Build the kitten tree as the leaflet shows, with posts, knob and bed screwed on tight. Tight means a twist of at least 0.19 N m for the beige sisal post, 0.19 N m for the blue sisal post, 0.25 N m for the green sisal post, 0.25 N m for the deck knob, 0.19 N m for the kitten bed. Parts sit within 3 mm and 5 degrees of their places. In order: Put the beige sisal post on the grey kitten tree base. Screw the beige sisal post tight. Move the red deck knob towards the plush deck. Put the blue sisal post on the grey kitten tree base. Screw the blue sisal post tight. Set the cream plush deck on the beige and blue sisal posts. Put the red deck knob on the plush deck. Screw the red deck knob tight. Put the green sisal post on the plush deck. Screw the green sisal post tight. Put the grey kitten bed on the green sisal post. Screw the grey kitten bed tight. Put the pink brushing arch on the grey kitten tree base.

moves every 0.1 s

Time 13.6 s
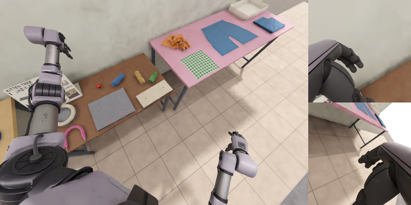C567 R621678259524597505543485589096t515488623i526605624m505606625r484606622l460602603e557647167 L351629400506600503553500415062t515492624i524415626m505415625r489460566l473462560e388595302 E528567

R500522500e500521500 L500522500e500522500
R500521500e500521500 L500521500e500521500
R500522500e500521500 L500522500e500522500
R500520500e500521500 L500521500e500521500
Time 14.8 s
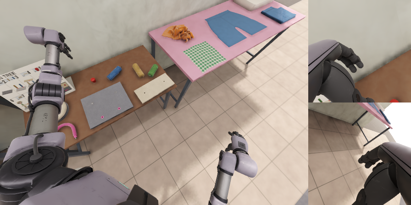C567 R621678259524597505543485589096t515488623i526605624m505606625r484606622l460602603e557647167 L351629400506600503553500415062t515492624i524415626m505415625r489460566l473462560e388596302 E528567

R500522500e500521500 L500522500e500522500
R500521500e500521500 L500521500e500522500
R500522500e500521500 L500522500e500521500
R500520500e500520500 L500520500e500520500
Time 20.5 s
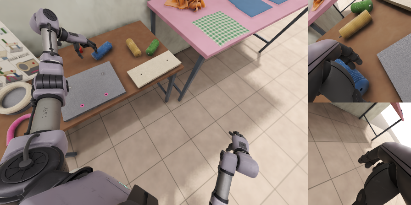C567 R621677259524597505543485589096t515488623i526605624m505606625r484606622l460602603e558647167 L391623393499600499416499445080t515501624i525406626m505405625r489460566l473462560e394589308 E528567

L507503500503508498500
hold
L500500500
hold
B501499500
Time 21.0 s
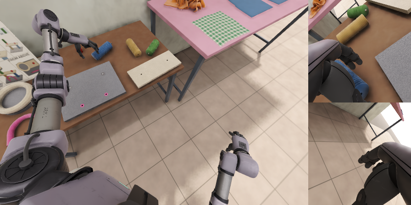C567 R621677259524597505543485589096t515488623i526605624m505606625r484606622l460602603e558647167 L392624393500600501414501449080t515501624i525406626m505405625r489460566l473462560e395589308 E528567

B506497500
B514492500
B524486500
B534481500
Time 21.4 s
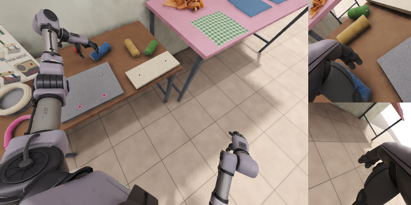C567 R620677259524597505543485589096t515488623i526605624m505606625r484606622l460602603e559647167 L392624393500600500414500449080t515501624i525406626m505405625r489460566l473462560e395589309 E528567

B543477500
B549473500
B554469500
L501500500 B557468501
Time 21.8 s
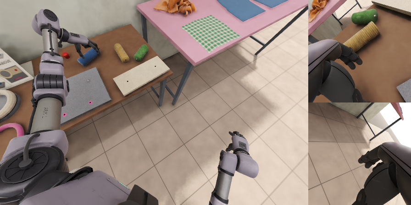C567 R621677259524597505543485589096t515488623i526605624m505606625r484606622l460602603e558647167 L392624393500600501414500449080t515501624i525406626m505405625r489460566l473462560e395589309 E528567

B558468501
B556469500
B554469500
B548473500
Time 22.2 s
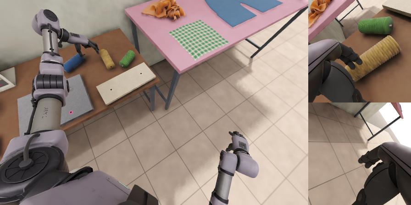C567 R621677259524597505543485589096t515488623i526605624m505606625r484606622l460602603e558647167 L392624393500600501414501449080t515501624i525406626m505405625r489460566l473462560e394589308 E528567

B541477500
B534481500
B525486500
B514493500
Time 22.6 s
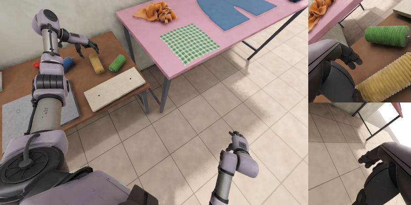C567 R621676259524597505543485589096t515488623i526605624m505606625r484606622l460602603e558647166 L392624393500600501414501449080t515501624i525406626m505405625r489460566l473462560e394589308 E528567

hold
hold
hold
hold
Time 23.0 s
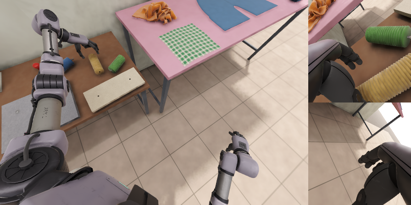C567 R621677259524597505543485589096t515488623i526605624m505606625r484606622l460602603e558647167 L392624393500600500414500449080t515501624i525406626m505405625r489460566l473462560e395589309 E528567

hold
hold
hold
hold
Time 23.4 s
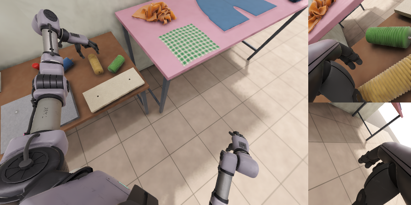C567 R621677259524597505543485589096t515488623i526605624m505606625r484606622l460602603e558647167 L392624393500600500414501449080t515501624i525406626m505405625r489460566l473462560e395589308 E528567

hold
hold
L500511496
L500522491
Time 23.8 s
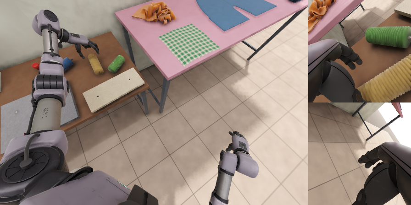C567 R621677259524597505543485589096t515488623i526605624m505606625r484606622l460602603e558647166 L392625393500600501414501449080t515501624i525406626m505405625r489460566l473462560e393591307 E528567

L500527491
L500526496
L501522500
L501517501
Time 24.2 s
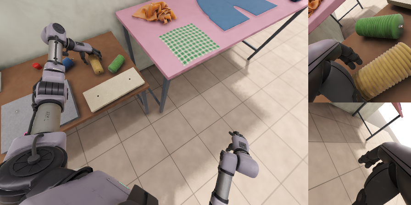C567 R621677259524597505543485589096t515488623i526605624m505606625r484606622l460602603e558647167 L392636390500600500414500449080t515501624i525406626m505405625r489460566l473462560e391596304 E528567

L500510500
hold
hold
hold
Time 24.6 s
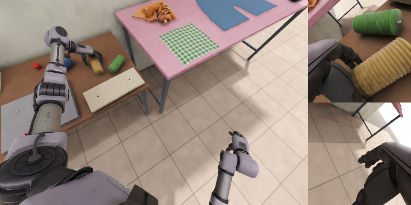C567 R621677259524597505543485589096t515488623i526605624m505606625r484606622l460602603e558647167 L392639390500600500414501449080t515501624i525406626m505405625r489460566l473462560e391597303 E528567

Lt500498500i500501500m500502500
Lt500494500i500504500m500505500
L500500500i500504500m500505500
Lt500494500i500504500m500505500
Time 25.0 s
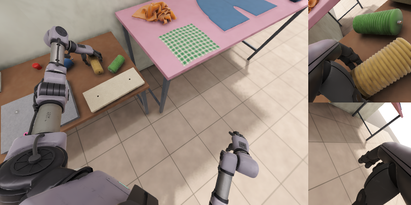C567 R621677259524597505543485589096t515488623i526605624m505606625r484606622l460602603e558647167 L392639390500600501414501449072t515496624i525409626m505410625r489460566l473462560e391597303 E528567

Lt500495500i500504500m500505500
Lt500495500i500504500m500505500
Lt500495500i500505500m500505500
Lt500495500i500505500m500505500
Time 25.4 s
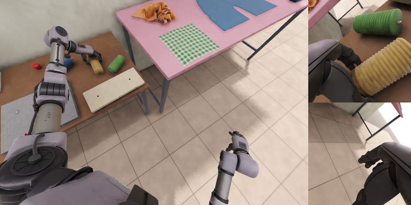C567 R621677259524597505543485589096t515488623i526605624m505606625r484606622l460602603e558647167 L392639390500600500414501449060t515490624i524414625m505416625r489460566l473462560e391597303 E528567

Lt500495500i500505500m500505500
Lt500496500i500505500m500505500
Lt500501500i500505500m500499500
Lt500499500i500501500m500501500
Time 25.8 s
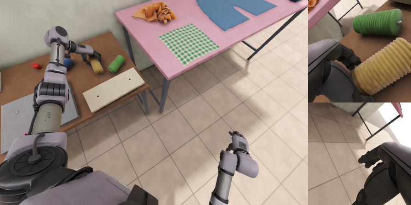C567 R621677259524597505543485589096t515488623i526605624m505606625r484606622l460602603e558647167 L392639390500600501414501449055t515489624i524419626m505418625r489460566l473462560e391597303 E528567

Lt501484498i500506499m500507498r500500499l500500498
Lt502468494i499513498m500515496r500500497
Lt503460489i498519497m500520495l500500497
Lr500500497
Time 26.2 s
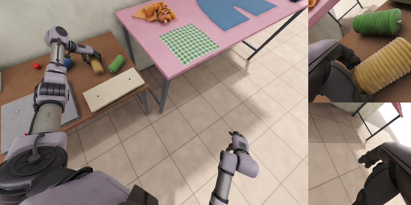C567 R621677259524597505543485589096t515488623i526605624m505606625r484606622l460602603e558647167 L392639390500600500414501449050t515485624i523420625m505420625r489460563l473462557e391597303 E528567

L500498501t504460488i498522496m500522494r500500497l500500498
L500491501l500500498
L500482500r500500497l500500498
L499473500
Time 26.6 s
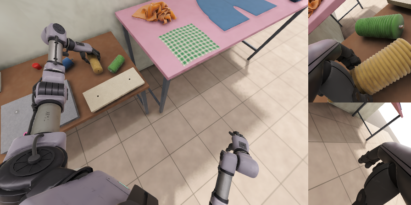C567 R621677259524597505543485589096t515488623i526605624m505606625r484606622l460602603e558647167 L392634390500600501414500449050t515485624i523420625m505420625r489460559l473462555e390596303 E528567

L499467501i498521496m500521494r500499497l500499498
L500467501
L500472500
L500484500r500499499l500499498
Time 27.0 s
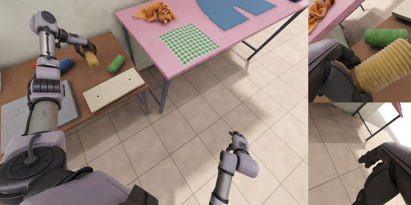C567 R621677259524597505543485589096t515488623i526605624m505606625r484606622l460602603e558647167 L392622390500600501414501449050t515485624i523420625m505420625r488459557l473461553e390592305 E528567

hold
L500499500
Lr500499499l500499499
L500499500
hold
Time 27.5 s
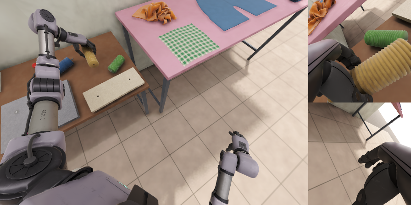C567 R621677259524597505543485589096t515488623i526605624m505606625r484606622l460602603e558647167 L392621390500600501414501449050t515485624i523420625m505420625r488457556l472460551e390591305 E528567

R500499500 L500498500499500500500
R500496500e500496500 L500495500e502495502
R500492501e500492500 L500491500e501491500
R500488501e499487500 L500487500e500487500
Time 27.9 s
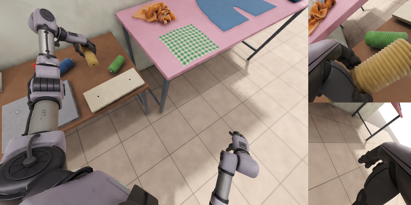C567 R621676259524597505543485589096t515488623i526605624m505606625r484606622l460602603e558647167 L392621390500600500414500449050t515485624i523420625m505420625r488457556l472460551e390591305 E528567

R499485500e500484500 L500484501e500484500
R500480500e500481500 L500480501e500480500
R500477500e501479500 L500476500e500478500
R500474501e502478500 L500473500e500477501
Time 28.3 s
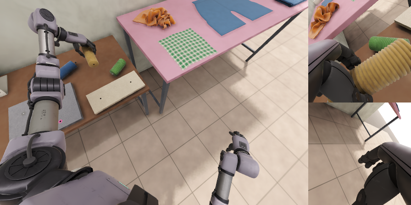C567 R621676259524597505543485589096t515488623i526605624m505606625r484606622l460602603e558647167 L392620390500600500414500449050t515485624i523420625m505420625r488457556l472460551e390591305 E528567

R500475500e502479500 L499474500e500477501
R500478500e501479500 L499477500e500478500
R500480500e500479500 L500479500e500479500
R500481500e499480500 L500480501t505460487e500479500
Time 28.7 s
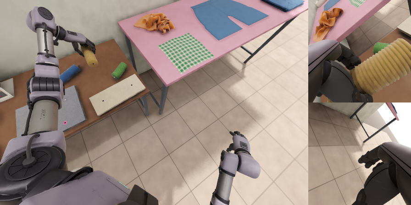C567 R621675259524597505543485589096t515488623i526605624m505606625r484606622l460602603e559646167 L392619390500600500414500449050t515485624i523420625m505420625r488457556l472460551e390590306 E528567

R500479501e500479500 L500479501e500479500
R500479501e500479500 L500478500e500479500
R500480500e500479500 L500478500e500479500
R500479500e500479500 L500478500e500479500
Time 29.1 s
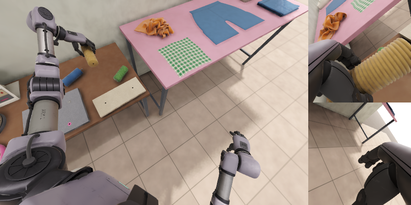C567 R621675259524597505543485589096t515488623i526605624m505606625r484606622l460602603e559646167 L392619390500600500414500449050t515485624i523420625m505420625r488457556l472460551e390590306 E528567

R500479500e500479500 L500479500e500479500
R500480501e499479500 L500479501e500479500
R500480500e499479500 L500479501e500479500
R499477500e500478500 L500476500e500478500
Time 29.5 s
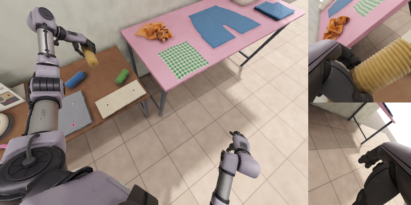C567 R621675259524597505543485589096t515488623i526605624m505606625r484606622l460602603e559646167 L392620390500600500414500449050t515485624i523420625m505420625r488457556l472460551e391590306 E528567

R500479500e500479500 L500478500e499479500
R500480500e500479500 L500479500e500479500
R500480500e500479500 L500479500e500479500
R500478500e500479500 L500477500e500478500
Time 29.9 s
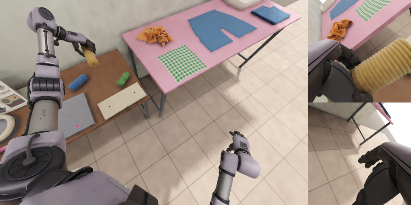C567 R621675259524597505543485589096t515488623i526605624m505606625r484606622l460602603e559646167 L392620390500600500414500449050t515485624i523420625m505420625r488457556l472460551e390590306 E528567

R500479501e500479500 L499478500e500479500
R500480501e500480501 L499479500e500479500
R500480500e500480500 L500480501e500480500
R500480500e500480500 L500479501e500479500
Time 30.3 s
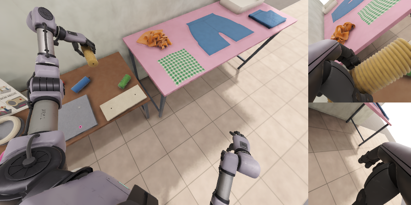C567 R621675259524597505543485589096t515488623i526605624m505606625r484606622l460602603e559646167 L392620390500600500414500449050t515485624i523420625m505420625r488457556l472460551e390590306 E528567

R500479500e500479500 L500478500e500479500
R499479501e499479500 L500478500e500479500
R499479500e500479500 L500478500e500479500
R500480500e500479500 L500479500e500479500
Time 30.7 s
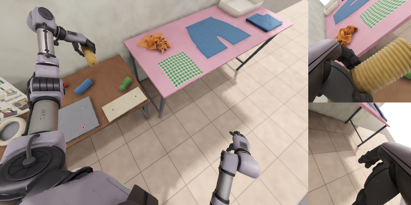C567 R621675259524597505543485589096t515488623i526605624m505606625r484606622l460602603e559646167 L392619390500600500414500449050t515485624i523420625m505420625r488457556l472460551e390590306 E528567

R500481500e500480500 L500480500e500480500
R500481500e499480501 L500480500e500479500
R500484501e498480501 L500483501e500481499
R500489501e498484501 L500488500e500485499
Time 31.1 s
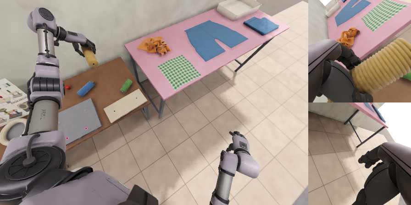C567 R621676259524597505543485589096t515488623i526605624m505606625r484606622l460602603e558647167 L392620390500600500414500449050t515485624i523420625m505420625r488457556l472460551e390591305 E528567

R500493500e499491500 L500493500e499492499
L500496500
hold
hold
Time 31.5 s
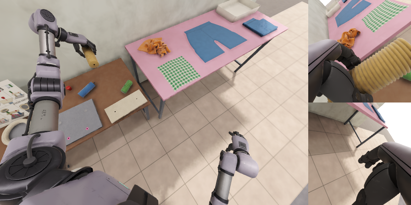C567 R621677259524597505543485589096t515488623i526605624m505606625r484606622l460602603e558647167 L392621390500600500414500449050t515485624i523420625m505420625r488457556l472460551e391591305 E528567

hold
B499501501
B491505508
B478511520
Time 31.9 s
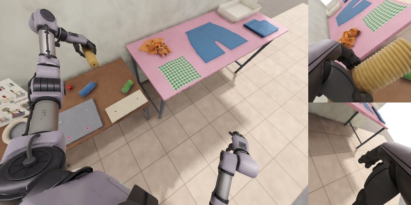C567 R622676259525597505543485589096t515488623i526605624m505606625r484606622l460602603e558647166 L393621391501600500414500449050t515485624i523420625m505420625r488457556l472460551e392591307 E528567

B465518532
B458521538
B460520536
B471515526
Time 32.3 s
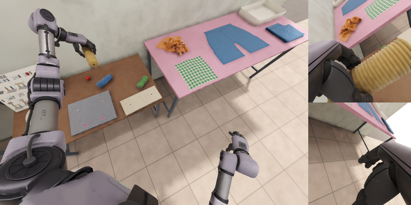C567 R621677259524597504543485589096t515488623i526605624m505606625r484606622l460602603e560647167 L392621390500600500414500449050t515485624i523420625m505420625r488457556l472460551e394591308 E528567

B486508513
B492507509
B486515517
B474525529
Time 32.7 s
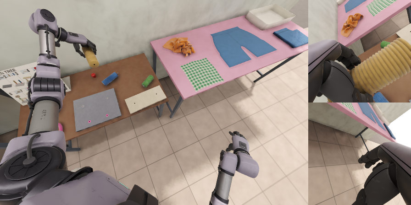C567 R622676259525597505543484589096t515488623i526605624m505606625r484606622l460602603e559647166 L393622391501600500414501449050t515485624i523420625m505420625r488457556l472460551e393591307 E528567

B466531536
B466531536
B475523527
B487512514
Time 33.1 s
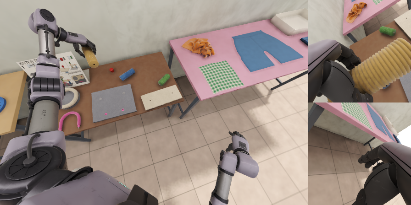C567 R620677259524597505543485589096t515488623i526605624m505606625r484606622l460602603e559647167 L392621390500600500414500449050t515485624i523420625m505420625r488457556l472460551e392591306 E528567

hold
hold
hold
hold
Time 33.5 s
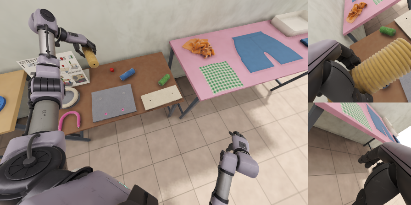C567 R621677259524597505543485589096t515488623i526605624m505606625r484606622l460602603e558647167 L392621390500600500414500449050t515485624i523420625m505420625r488457556l472460551e390591305 E528567

hold
hold
L494512499497495505500
L487526498493489510500
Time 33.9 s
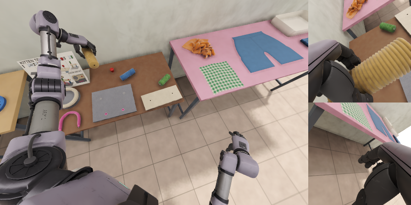C567 R621677259524597505543485589096t515488623i526605624m505606625r484606622l460602603e558647167 L390625390495600497417494445050t515485624i523420625m505420625r488457556l472460551e391592305 E528567

L481538496491484514500
L477542494491481518500
L474543491492480521500
L472542489494479522500
